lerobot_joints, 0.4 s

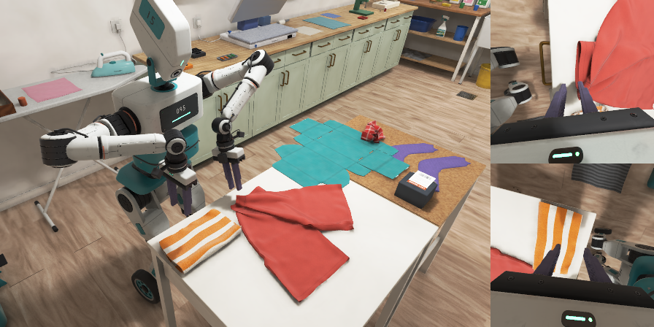R joints 131 57 -121 123 -70 83 154, 365 -248 294, 0 0 -100, -100 10 0, 59. L joints 122 13 -124 123 84 -54 -161, 389 32 209, 31 -6 -95, 95 0 31, 29. Torso joints 322. Base. Camera 1011 -835 1099, -45 67 -59, 82 57 3
{"right_j1.pos": 130.6, "right_j2.pos": 57.2, "right_j3.pos": -121.4, "right_j4.pos": 123.4, "right_j5.pos": -70.3, "right_j6.pos": 82.5, "right_j7.pos": 154.5, "right_grip.pos": 46, "left_j1.pos": 122.1, "left_j2.pos": 12.5, "left_j3.pos": -123.5, "left_j4.pos": 123.2, "left_j5.pos": 84.1, "left_j6.pos": -54.0, "left_j7.pos": -161.4, "left_grip.pos": 23, "t1.pos": 322.3, "forward.pos": 0.0, "left.pos": 0.0, "turn_left.pos": 0.0}

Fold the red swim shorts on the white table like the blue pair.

{"right_j1.pos": 130.7, "right_j2.pos": 57.2, "right_j3.pos": -121.4, "right_j4.pos": 123.4, "right_j5.pos": -70.3, "right_j6.pos": 82.5, "right_j7.pos": 154.5, "right_grip.pos": 46, "left_j1.pos": 122.4, "left_j2.pos": 12.9, "left_j3.pos": -123.0, "left_j4.pos": 122.8, "left_j5.pos": 85.4, "left_j6.pos": -54.7, "left_j7.pos": -160.2, "left_grip.pos": 25, "t1.pos": 322.3, "forward.pos": 0.0, "left.pos": 0.0, "turn_left.pos": 0.0}
